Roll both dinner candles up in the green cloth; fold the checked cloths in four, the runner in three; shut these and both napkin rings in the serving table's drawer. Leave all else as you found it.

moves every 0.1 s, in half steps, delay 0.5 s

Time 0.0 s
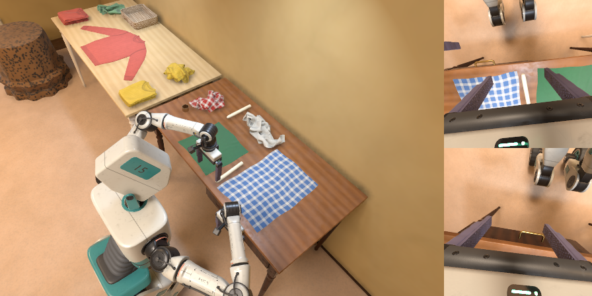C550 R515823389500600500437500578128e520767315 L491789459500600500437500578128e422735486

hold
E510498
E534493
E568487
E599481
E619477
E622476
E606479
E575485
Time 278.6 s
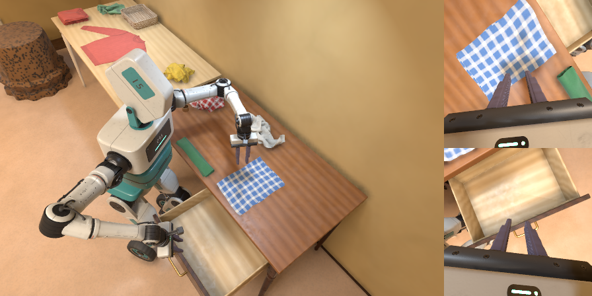C550 R464812376529594520511517402033e380710356 L534806484503599483401501485036e508749566

R552486533486468502500e559512502
R552488533486468503500e561516501
R553488535484466504500e567518505
R553492535484466504500e567520510
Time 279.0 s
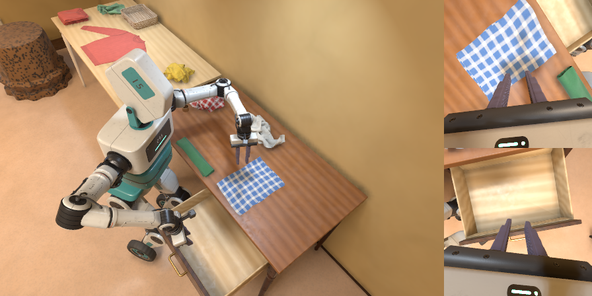C550 R474807383523597512537503407033e399701361 L534806484503599483401501485036e508749566

R538494525490478502500e547516509
R517498510
hold
hold
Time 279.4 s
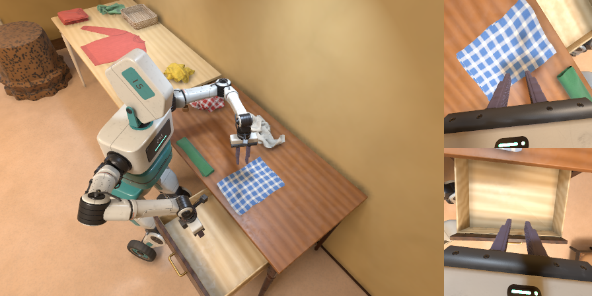C550 R484804389519598507556495417033e409703361 L534805484503599483401501485036e508749566

hold
hold
R500500500500498500500
B500500501
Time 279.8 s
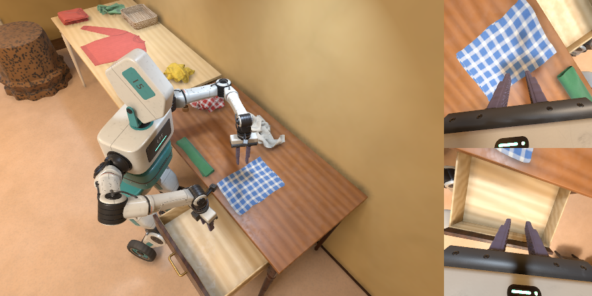C550 R492803395516599501569490428036e420706363 L534806484503599483401501485036e508749566

R500500500500500500500
B500500502
B500500502
B500500503
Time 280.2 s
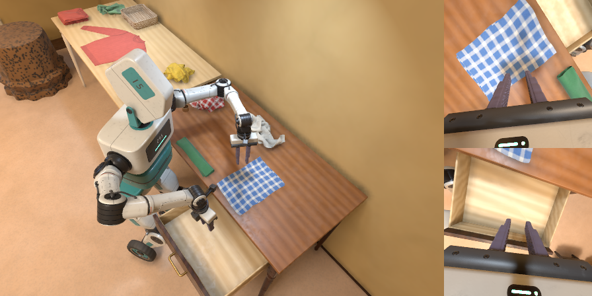C550 R492803395516599502569490428036e419706363 L534806484503599483401501485036e508749566

B500500503
B500500504
B500500505
B500500505
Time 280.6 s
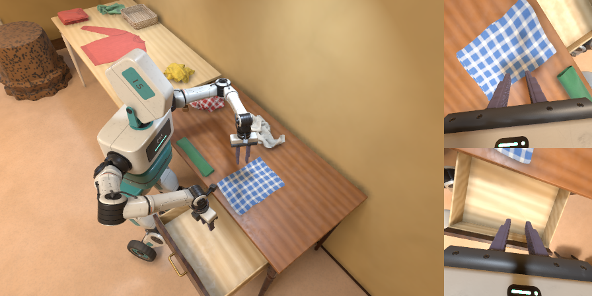C550 R492803395516599502570490429036e420706363 L534806485503599483401501485036e508749566

B500500505
B500500506
B500500507
B500500507
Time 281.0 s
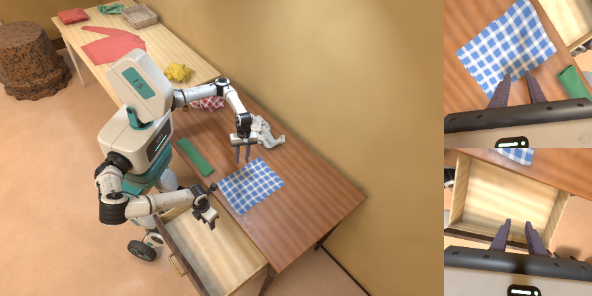C550 R493803396516599502570490430036e421706363 L534806486503599483401501484036e507749567

B500500507
B500500507
B500500508
B500500508
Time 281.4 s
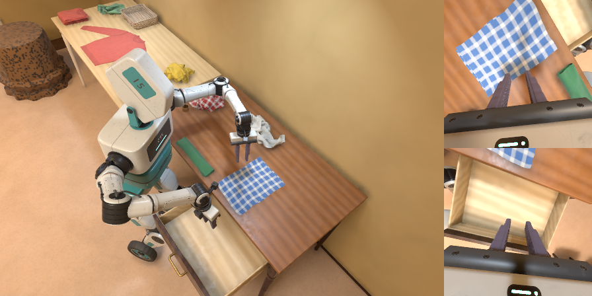C550 R495803398516599502572490431036e424706364 L534806489504599483402501482036e505749569

B500500499
B500500486
B500500478
hold
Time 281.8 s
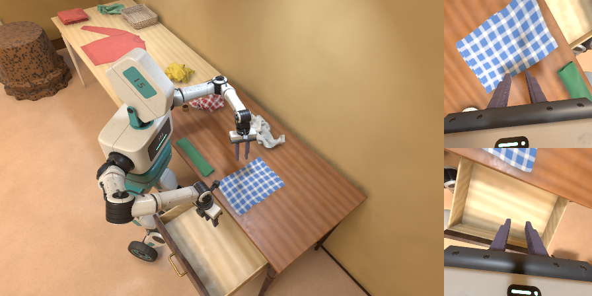C550 R497803400516599503573490432036e426706364 L534806491504599483402501480036e503749571

hold
hold
hold
hold
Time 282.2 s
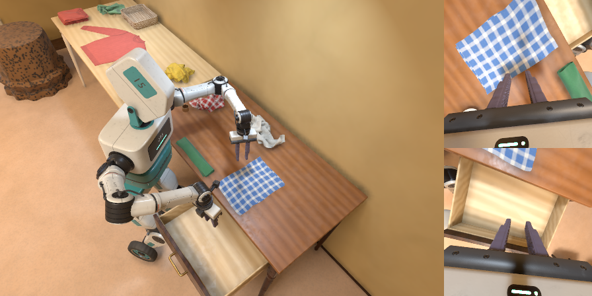C550 R495803398516599502572490431036e425706364 L534806489504599483402500482036e504749571

hold
hold
hold
hold
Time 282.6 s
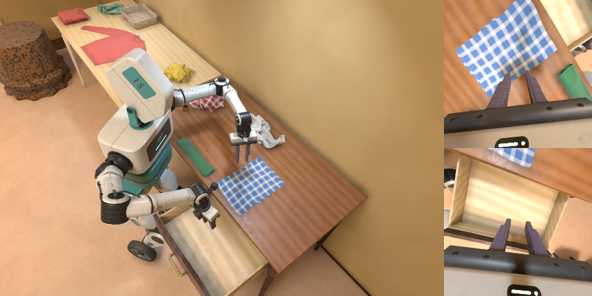C550 R494803397516599502571490430036e422706363 L534806487503599483401501483036e506749568

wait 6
B500500499
B500500495
B500500492
B500500491
B500500500
B495500504
B482500503
